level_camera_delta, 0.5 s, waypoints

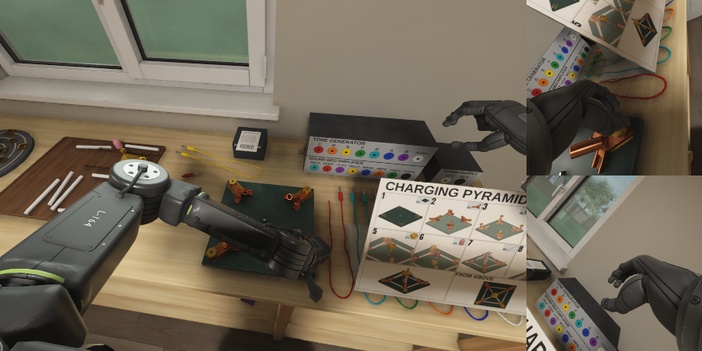R 348 258 335, -19 76 62, -22 -65 73, 28, tips 13 19 105, 20 59 105, 5 60 105, -8 34 55, -18 33 50. L 127 584 223, 0 100 0, -80 0 -61, 23, tips 21 -27 103, 20 -62 105, 5 -63 106, -8 -34 55, -18 -32 50. Base. Head 8 48. Camera 629, 0 74 67, 100 0 0

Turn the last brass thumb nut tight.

R499500501500500499500t500500500i500499500r500500499l500500500 L495502522501500499520t491519502i501501500m500500500r500500500l500500500 B500500500 E501500
